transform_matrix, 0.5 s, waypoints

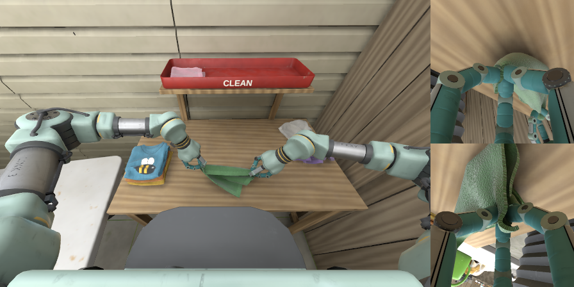R 427 -166 90, 8 49 -87, -99 -6 -13, 6, tips 0 -11 144, 10 5 144, -9 6 143. L 452 66 107, -1 -32 -95, 100 -6 1, 0, tips 0 8 142, 5 -6 141, -7 1 140. Base. Head 0 48. Camera 105 -1 640, 67 0 -75, 0 -100 0
right matrix: 0.114 -0.990 0.081 0.427 -0.871 -0.061 0.487 -0.166 -0.477 -0.126 -0.870 0.090; gripper: 0.006; thumb: 0.000 -0.011 0.144; index: 0.010 0.005 0.144; middle: -0.009 0.006 0.143
left matrix: 0.064 0.998 -0.010 0.452 0.944 -0.063 -0.325 0.066 -0.325 0.012 -0.946 0.107; gripper: 0.000; thumb: 0.000 0.008 0.142; index: 0.005 -0.006 0.141; middle: -0.007 0.001 0.140
base: 0.000 0.000 0.000
head: 0.000 0.838

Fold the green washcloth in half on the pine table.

right matrix: -0.156 -0.988 0.005 0.428 -0.903 0.144 0.404 -0.162 -0.399 0.059 -0.915 0.179; gripper: 0.030; thumb: 0.000 0.017 0.124; index: -0.023 -0.013 0.113; middle: 0.023 -0.013 0.114
left matrix: -0.226 0.974 -0.005 0.444 0.890 0.204 -0.409 0.073 -0.397 -0.096 -0.913 0.178; gripper: 0.027; thumb: 0.000 -0.014 0.126; index: -0.022 0.013 0.115; middle: 0.022 0.012 0.115
